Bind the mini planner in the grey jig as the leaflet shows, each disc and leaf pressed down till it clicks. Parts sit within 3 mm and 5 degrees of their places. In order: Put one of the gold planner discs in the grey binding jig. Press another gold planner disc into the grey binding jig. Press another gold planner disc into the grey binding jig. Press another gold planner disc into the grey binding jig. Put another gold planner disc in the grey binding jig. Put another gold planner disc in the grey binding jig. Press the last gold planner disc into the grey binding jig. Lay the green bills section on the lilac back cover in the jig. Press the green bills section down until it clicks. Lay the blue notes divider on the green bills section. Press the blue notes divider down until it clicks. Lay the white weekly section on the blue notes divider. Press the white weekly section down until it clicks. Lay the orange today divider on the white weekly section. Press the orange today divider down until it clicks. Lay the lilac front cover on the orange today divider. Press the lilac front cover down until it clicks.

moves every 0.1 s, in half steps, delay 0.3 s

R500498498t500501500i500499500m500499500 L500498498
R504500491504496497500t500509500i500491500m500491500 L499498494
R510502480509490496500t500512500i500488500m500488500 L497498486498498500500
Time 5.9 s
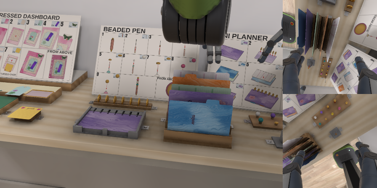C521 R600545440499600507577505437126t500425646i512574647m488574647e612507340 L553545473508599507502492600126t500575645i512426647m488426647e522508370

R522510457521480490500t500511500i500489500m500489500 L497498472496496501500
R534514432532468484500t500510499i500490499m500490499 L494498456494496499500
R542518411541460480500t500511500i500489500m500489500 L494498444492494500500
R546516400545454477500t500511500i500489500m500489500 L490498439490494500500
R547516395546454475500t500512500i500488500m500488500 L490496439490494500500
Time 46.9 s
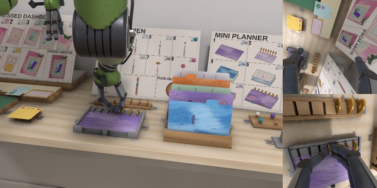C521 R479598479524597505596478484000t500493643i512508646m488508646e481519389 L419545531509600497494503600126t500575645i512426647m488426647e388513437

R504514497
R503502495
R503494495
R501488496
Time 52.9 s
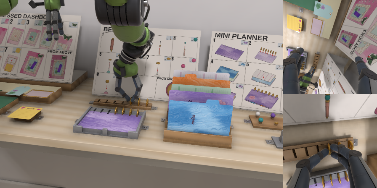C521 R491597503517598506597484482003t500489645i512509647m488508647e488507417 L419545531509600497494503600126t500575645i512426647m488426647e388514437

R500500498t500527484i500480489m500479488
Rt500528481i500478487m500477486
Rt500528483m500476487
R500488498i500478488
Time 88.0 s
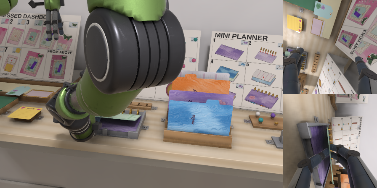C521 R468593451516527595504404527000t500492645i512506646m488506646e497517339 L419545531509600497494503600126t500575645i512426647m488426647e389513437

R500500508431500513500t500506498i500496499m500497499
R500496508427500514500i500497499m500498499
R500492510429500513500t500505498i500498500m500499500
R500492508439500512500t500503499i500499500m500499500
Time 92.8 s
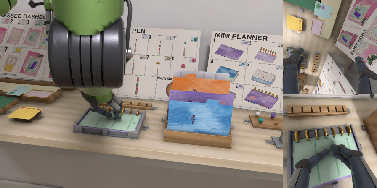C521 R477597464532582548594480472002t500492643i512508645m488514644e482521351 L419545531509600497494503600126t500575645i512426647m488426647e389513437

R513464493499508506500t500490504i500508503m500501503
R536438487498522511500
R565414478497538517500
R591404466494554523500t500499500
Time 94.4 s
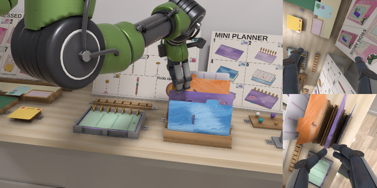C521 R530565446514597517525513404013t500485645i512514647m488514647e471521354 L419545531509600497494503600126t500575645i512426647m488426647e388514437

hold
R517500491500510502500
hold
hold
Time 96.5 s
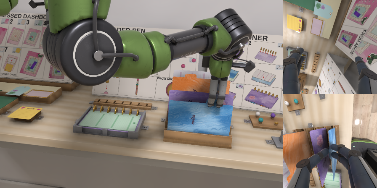C521 R552572439503598518484519403003t500489646i512509647m488509647e476522363 L419545531509600497494503600126t500575645i512426647m488426647e388514437

Rt500521487i500483490m500483490
Rt500528481i500477486m500477486
Ri500478488m500478488
R500496498
R500488498500500500500t500526483
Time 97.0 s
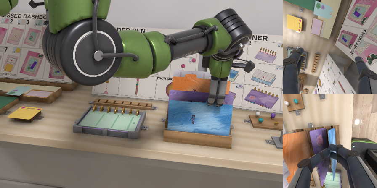C521 R552573439503598518484518403000t500493644i512505646m488505646e476522363 L419545531509600497494503600126t500575645i512426647m488426647e388514437

R500476498496500501500
R498452498482500501500
R495432497468498504500
R482416499457492500500
R461412499454482492500
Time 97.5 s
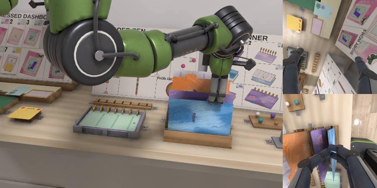C521 R552570439502599517484517403000t500493644i512505646m488505646e477522363 L419545531509600497494503600126t500575645i512426647m488426647e388514437

R431422503455466480500
R403432504461450469500
R381434506466436462500t500524485i500478487m500477487
R369432505469426457500
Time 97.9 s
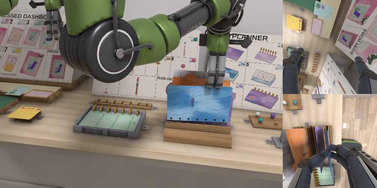C521 R549558439504600495490495401000t500495643i512506646m488506646e482522367 L419545532508600497494503600126t500575645i512426647m488426647e388514437

R367434505471420455500
R371442504473418452500
R374460503477418453500
R378478503479420453500
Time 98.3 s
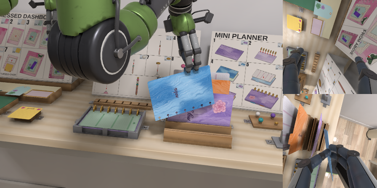C521 R531547440530594481521474406000t500495643i512506646m488506646e479522364 L419545531509600497494503600126t500575645i512426647m488426647e388514437

R382500500481418455500
R384518500483418452500
R384542500485414452500
R384564500487414452500
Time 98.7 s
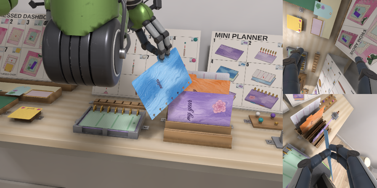C521 R511540441561579491550453427000t500495643i512506646m488506646e479522355 L419545531509600497494503600126t500575645i512426647m488426647e388514437

R386580499487412454500
R390588498489412453500
R394590498491412455500
R398588499494412456500
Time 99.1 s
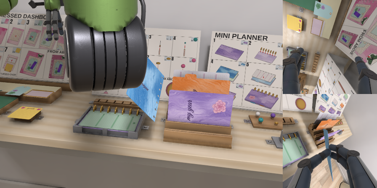C521 R493546442578559518561432460000t500495643i512506646m488506646e487520346 L419545531509600497494503600126t500575645i512426647m488426647e388514437

R406586497496416458500t500523486i500477487
R418582497496418458500
R438582495498418458500
R458582496498416458500
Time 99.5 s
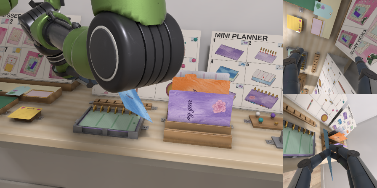C521 R476560443574540554552415492000t500495643i512506646m488506646e497518345 L419545531509600497494503600126t500575645i512426647m488426647e388513437

R481582495500416459500
R495578495503418461500
R503566493502430467500
R503550493501446473500
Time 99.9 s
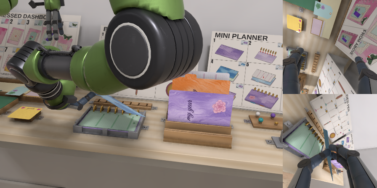C521 R465573444550525583529405512000t500494643i512506646m488506646e504517346 L419545531509600497494503600126t500575645i512426647m488426647e388513437

R501530494501466484500
hold
hold
hold
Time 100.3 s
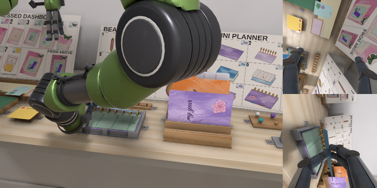C521 R464583444520518596505402517000t500494643i512506646m488506646e508515340 L419545531509600497494503600126t500575645i512426647m488426647e388513437

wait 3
R500504500
R500512502502500502500
R501526504506500501500t500522487m500476486
R501536508508500500500
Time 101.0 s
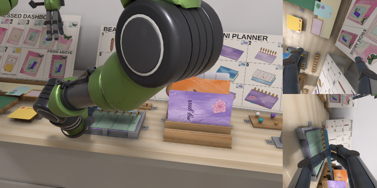C521 R464584443516517597503401517000t500494643i512506646m488506646e508514338 L419545531509600497494503600126t500575645i512426647m488426647e388513437

R504538509
R505532513506500499500
R503520518
R504510522
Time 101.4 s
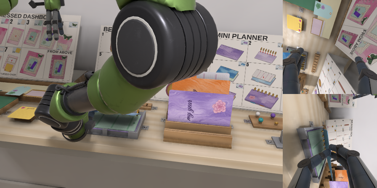C521 R464587444516515598503401515000t500494643i512505646m488505646e506515340 L419545531509600497494503600126t500575645i512426647m488426647e388513437

R504504520
R503500514
R501500506
R500500502
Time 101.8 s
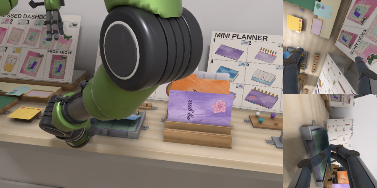C521 R465591447516512598502401512000t500494643i512505646m488506646e502516341 L419545531509600497494503600126t500575645i512426647m488426647e388513437

hold
hold
R500502502492502501500t500517492i500481489m500480489
R500504500482502503500t500511495i500485492m500485492
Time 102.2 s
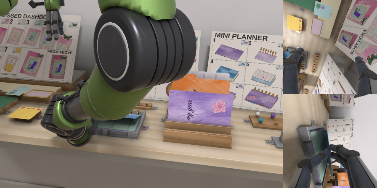C521 R466591449516512598502401512000t500494643i512505646m488506646e500517341 L419545531509600497494503600126t500575645i512426647m488426647e388513437

R502506500466502504500t500507498i500489494m500488494
R502510500452500507500t500505499i500491496m500490495
R502510500441500509500t500504499i500493497m500492496
R500512502435500512500t500504499i500494498m500494497
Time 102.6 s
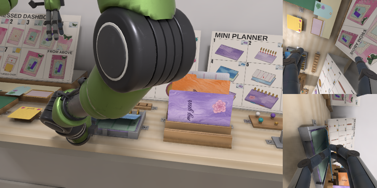C521 R466592449517517597503402517000t500494644i512505646m488505646e500517341 L419545531509600497494503600126t500575645i512426647m488426647e389513437

R499508504431498513500i500496498m500495498
R499504506431498513500t500505498i500497499m500497499
R500498508433498513500t500505498i500498499
R500494508435500512500m500498500
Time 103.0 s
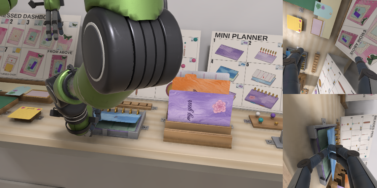C521 R466594448516547587508412547000t500490646i512504645m488504645e496517339 L419545531509600497494503600126t500575645i512426647m488426647e388513437

R500492508437500512500i500499500
R500494508443500511500t500506498m500499500
R501494504455500509500t500504499i500499500m500499500
R500496500469500506500t500502499i500501500m500501500
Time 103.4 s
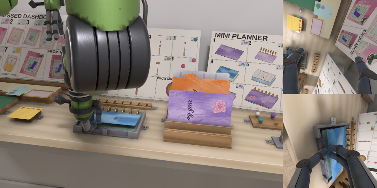C521 R466595449511576564513435575001t500486647i512505645m488505645e488520345 L419545531509600497494503600126t500575645i512426647m488426647e389513437

R499498494t500502498i500502500m500502500
R498500490490500502500t500501498i500504500m500504500
R498498488t500500498i500504500m500504500
R498496488t500496498i500511501m500511501
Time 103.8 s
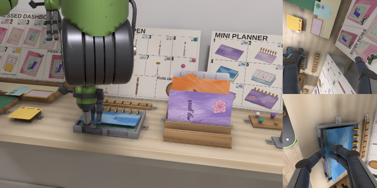C521 R466595449507589545515455588006t500482649i512505645m488505645e483522356 L419545532509600497494503600126t500575645i512426647m488426647e389513437

R498490488t500496498i500511501m500512501
R498482490500504502500t500502499i500504501m500504501
R504478497505518507500t500505500i500499501m500499501
R507478507508536513500
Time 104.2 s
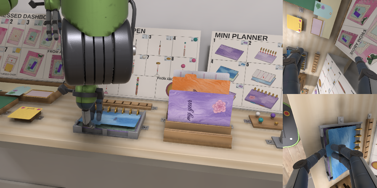C521 R465594448507590542515457589015t500481646i512513646m488513645e483522357 L419545531509600497494503600126t500575645i512426647m488426647e388514437

R515486515514556522500
R519494525517572527500
R522502528520582531500
R522504532522584530500
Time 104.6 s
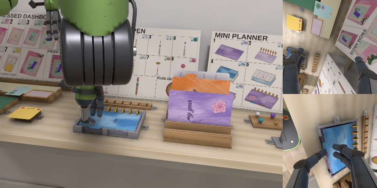C521 R466591448508590544527456585013t500484646i512515647m488515647e483522355 L419545531509600497494503600126t500575645i512426647m488426647e388514437

R522506532522586532500
R522506532522588532500
R523506534523590534500
R523506534523590534500
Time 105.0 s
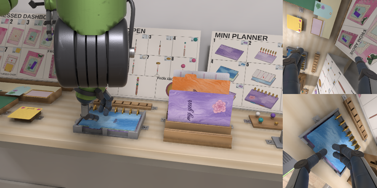C521 R470591453514586548568456559012t500485646i512514647m488514647e483521352 L419545531509600497494503600126t500575645i512426647m488426647e388514437

R522506532522586532500
R520506529522578528500
R517502523519564523500
R512502518514548518500
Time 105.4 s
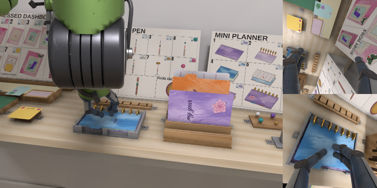C521 R474593459523584549594467512012t500485646i512514647m488514647e482521350 L419545531509600497494503600126t500575645i512426647m488426647e388514437

R506500511508528511500
hold
hold
hold
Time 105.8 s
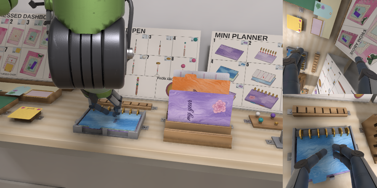C521 R477593463530583547595480475012t500485646i512514647m488514647e482521349 L419545531509600497494503600126t500575645i512426647m488426647e388514437

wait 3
R500506498
R500512500
R502524500
R502530502
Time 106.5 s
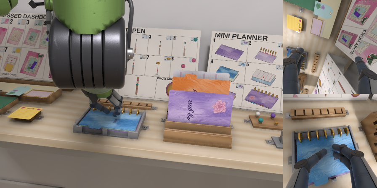C521 R477593464530583547594481472012t500485646i512514647m488514647e482521349 L419545531509600497494503600126t500575645i512426647m488426647e388514437

R502530502
R502528500
hold
Rm500498501
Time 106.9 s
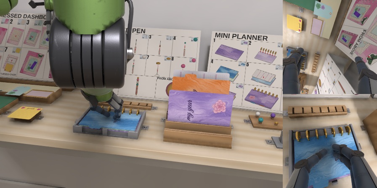C521 R477596464530583547594481472012t500485645i512514647m488515646e482521350 L419545531509600497494503600126t500575645i512426647m488426647e388514437

Rt500498501
Rt500497501m500497501
Rm500496501
hold
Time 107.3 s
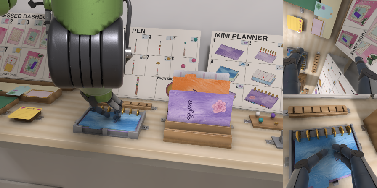C521 R477597464531582548594481472011t500487645i512514647m488516646e482521351 L418545531509600497494503600126t500575645i512426647m488426647e389513437

R504518499t500494502i500503500m500499502
R504508499t500493502
R510488500498504502500t500497502i500500499m500498501
R523460502499510506500t500498501m500500501
R544430508498522511500t500504499i500495499m500499499
R569404509497536517500t500501500i500499501m500501500
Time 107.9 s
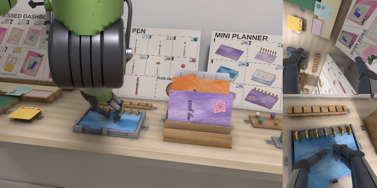C521 R477597464531582547594481472013t500485645i512516647m488515646e482521351 L419545531509600497494503600126t500575645i512426647m488426647e389513437

R593392509496552521500i500500501
R614386511495562527500m500501501
R627382517495568529500
R634380519496570531500
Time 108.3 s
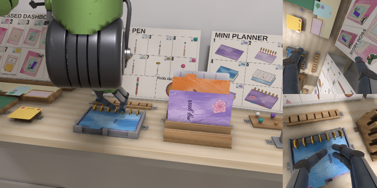C521 R483588465531585543592485463010t500486645i512513646m488514646e481521350 L419545532509600497494503600126t500575645i512426647m488426647e389514437

R642388518496574533500
R648400519498578535500
R656422517499580539500
R660448517502582540500
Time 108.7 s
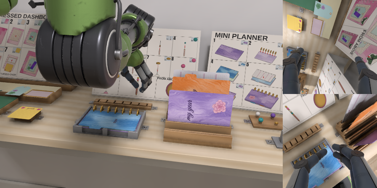C521 R502570467529591530575498434013t500484646i512514647m488515647e478522355 L419545531509600497494503600126t500575645i512426647m488426647e388514437

R664472518505582540500
R668488517507584539500
R652494516509576535500
R622496511508562529500
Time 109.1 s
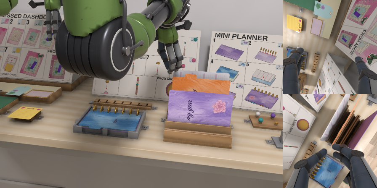C521 R526556470519596518539510408013t500484646i512514647m488515647e483522369 L419545531509600497494503600126t500575645i512426647m488426647e388514437

R581498507506542519500
R543498502
hold
hold
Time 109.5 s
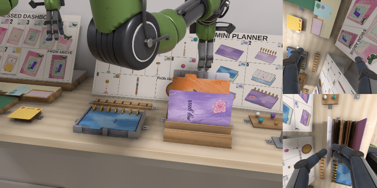C521 R551555473505598517494517402013t500484646i512514647m488515647e493520381 L419545532509600497494503600126t500575645i512426647m488426647e388514437

hold
hold
hold
hold
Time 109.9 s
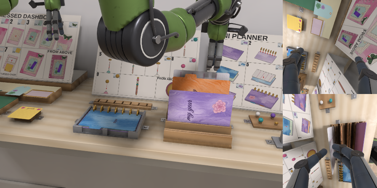C521 R556555474503598518484518403013t500484646i512514647m488515647e496520383 L419545531509600497494503600126t500575645i512426647m488426647e388514437

hold
hold
R498498498
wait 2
R498502500
R496506501502500500500
R496514503
R496522503
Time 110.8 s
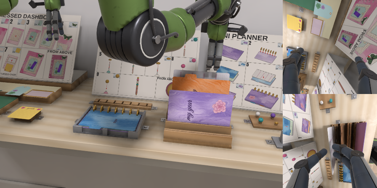C521 R556555474503598518484518403013t500484646i512514647m488515647e496520383 L419545531509600497494503600126t500575645i512426647m488426647e388514437

R498530502
R498532500
R498528500
R498520498t500505500i500495500m500495500
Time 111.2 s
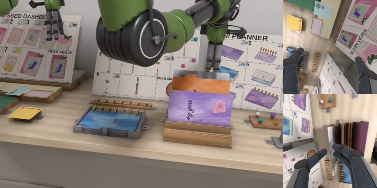C521 R556557474503598519484519403013t500484646i512514647m488515647e495520382 L419545531509600497494503600126t500575645i512426647m488426647e388514437

Rt500506500m500494500
Rt500506500i500494500m500494500
R500500498t500506500i500494500m500494500
Rt500503499i500497499m500497499
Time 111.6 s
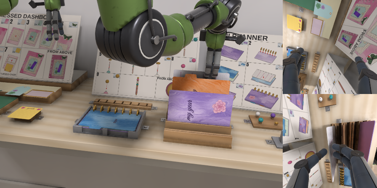C521 R556562475503598518484519403011t500485646i512513647m488514647e495520382 L419545531509600497494503600126t500575645i512426647m488426647e388514437

Rt500512494i500491496m500491496
R500498498t500522487i500483491m500483491
R500490498t500529481i500477487m500477487
R500478498498500500500
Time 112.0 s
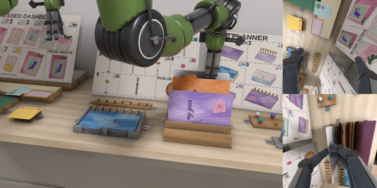C521 R556562475503598519484519403000t500491646i512508647m488508647e495520382 L419545531509600497494503600126t500575645i512426647m488426647e388514437

R498462498490500502500m500477487
R498444498478500502500
R498418498466500504500
R497398496460500505500
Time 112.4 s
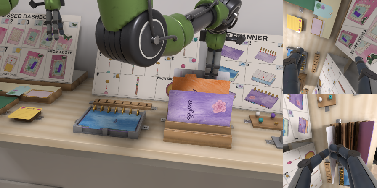C521 R556561475503598518484518403000t500493644i512507646m488507646e495520382 L419545531509600497494503600126t500575645i512426647m488426647e388514437

R487380494465496500500
R473376489473490495500t500525484i500477487
R452384483479478486500
R430398477479466477500
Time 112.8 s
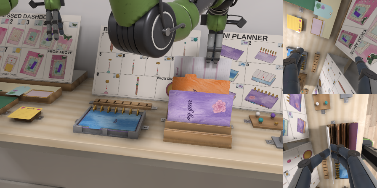C521 R556548474501600501484501401000t500494644i512507646m488507646e500517389 L419545531509600497494503600126t500575645i512426647m488426647e388514437

R411418472480456467500
R396438469478446461500
R386472467476438458500
R379500464475432454500
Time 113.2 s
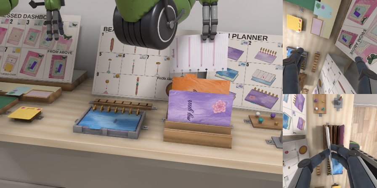C521 R548530471510599489496489401000t500494644i512507646m488507646e501515396 L419545531508600497494503600126t500575645i512426647m488426647e388514437

R381522463477432453500
R387528462479434455500
R391532462481434455500
R393538461481432455500
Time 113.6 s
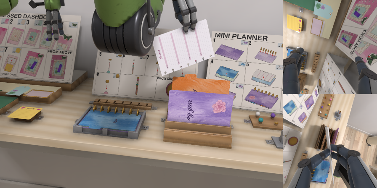C521 R531526467539591485525474407000t500494643i512507646m488507646e491518392 L419545532508600497494503600126t500575645i512426647m488426647e388514437

R393548463483430454500
R393558463483428454500
R397566462486428456500
R401574462486428458500
